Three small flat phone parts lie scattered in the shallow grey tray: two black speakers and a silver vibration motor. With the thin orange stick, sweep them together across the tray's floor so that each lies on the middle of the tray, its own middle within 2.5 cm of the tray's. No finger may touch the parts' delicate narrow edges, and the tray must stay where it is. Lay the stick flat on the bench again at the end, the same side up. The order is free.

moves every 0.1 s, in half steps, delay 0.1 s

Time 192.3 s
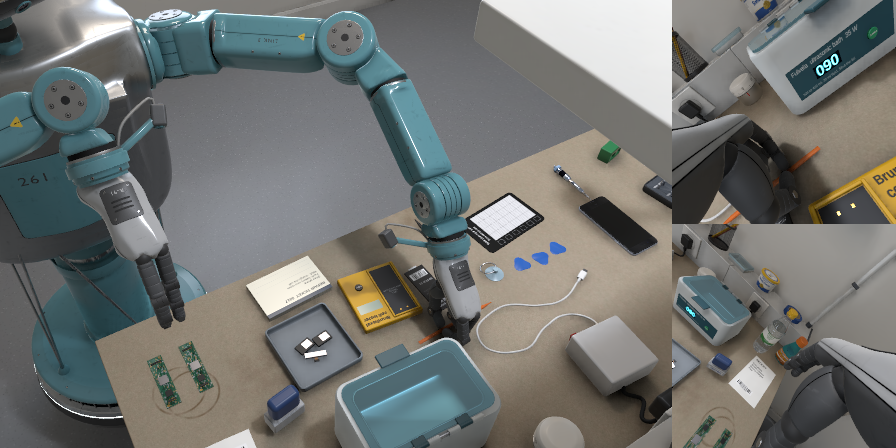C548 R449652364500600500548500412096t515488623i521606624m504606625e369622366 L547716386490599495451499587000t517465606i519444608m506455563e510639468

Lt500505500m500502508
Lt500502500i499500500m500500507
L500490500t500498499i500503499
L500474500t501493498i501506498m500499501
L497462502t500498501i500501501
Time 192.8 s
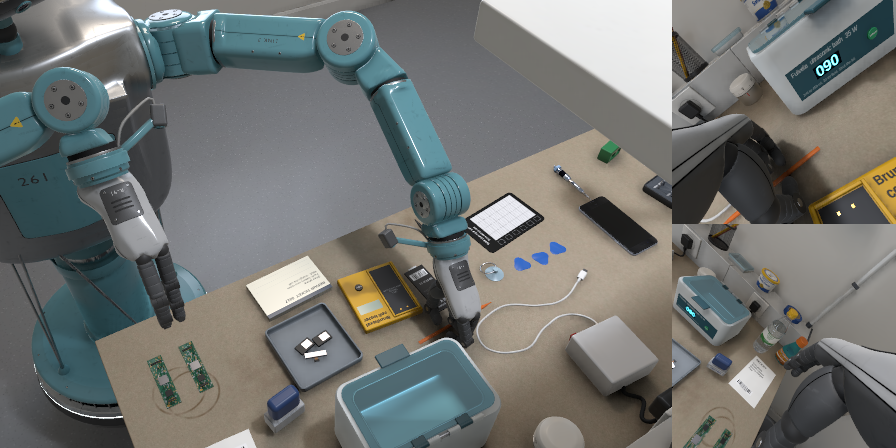C548 R449652364500600500548500412096t515488623i521606624m504606625e369622366 L546715386490599495451499587009t518471607i518438608m506457573e510638468

L493456508t498510508i498490506m499500500e498466514
L483450518t496520510i497477511m500500501
L470444527t497519508i498479508
L464442535t498516505i499484505
L463444538
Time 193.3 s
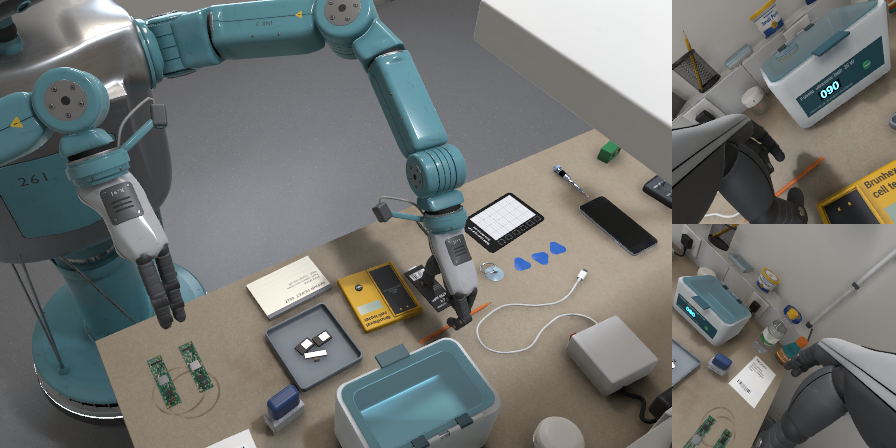C548 R449652364500600500548500412096t515488623i521606624m504606625e369622366 L543703390490599495451499587029t515483615i516422617m506456574e509629475

L470454530
L478468521
L488484511t501500500
hold
L500500500
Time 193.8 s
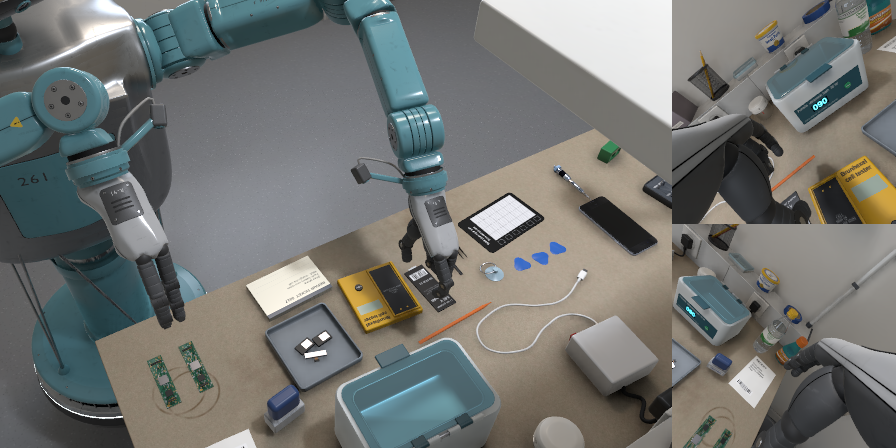C548 R449652364500600500548500412096t515488623i521606624m504606625e369622366 L536692397490599495451499587042t515492617i515415618m506456574e508621485

hold
hold
hold
hold
hold
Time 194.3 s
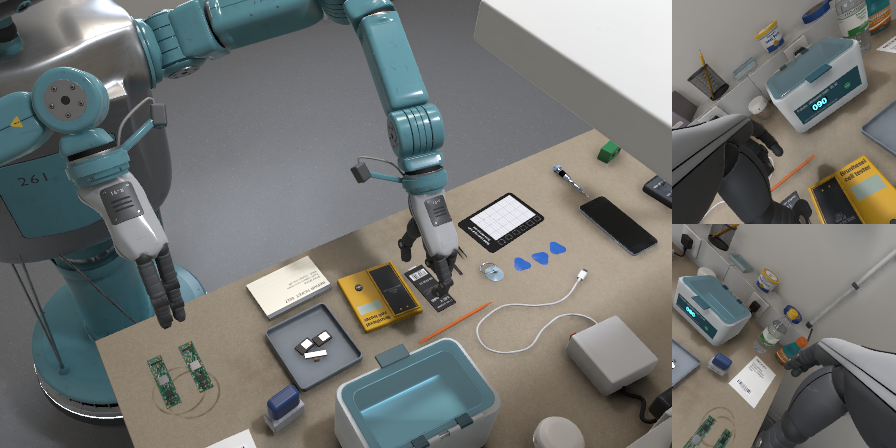C548 R449652364500600500548500412096t515488623i521606624m504606625e368622366 L536692397490599495451499587041t516492617i515415618m506456574e508621485

hold
hold
hold
hold
hold
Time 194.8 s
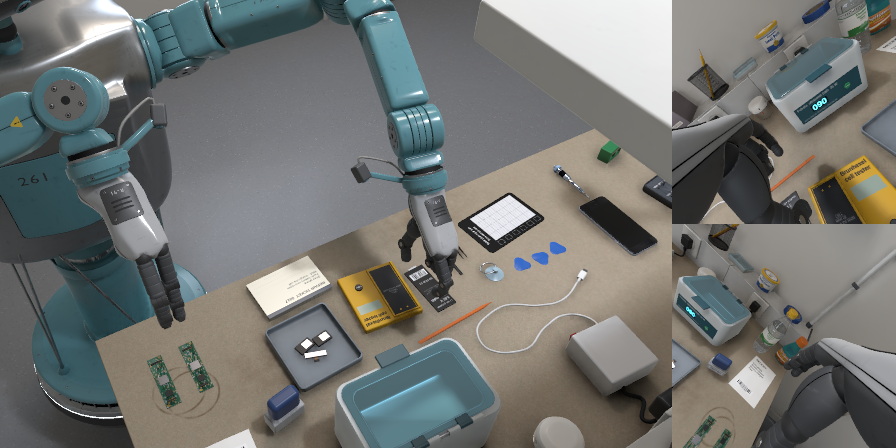C548 R449652364500600500548500412096t515488623i521606624m504606625e368622366 L536692397490599495451499587041t516492617i515415618m506456574e508621485

done
